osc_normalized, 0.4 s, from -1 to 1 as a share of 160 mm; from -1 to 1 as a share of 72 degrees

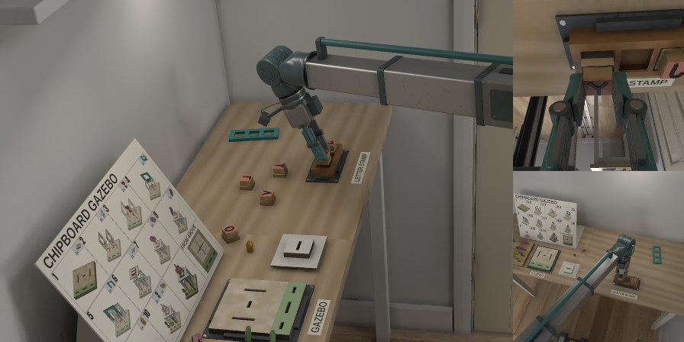R 712 -332 865, -37 0 -93, -1 -100 0, 25. Base. Camera 308 1369 1805, 28 -83 -49, -96 -25 -11

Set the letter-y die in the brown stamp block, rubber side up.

[0.007, -0.002, -0.040, 0.000, 0.000, 0.006, 0.67, 0.000, 0.000, 0.000]
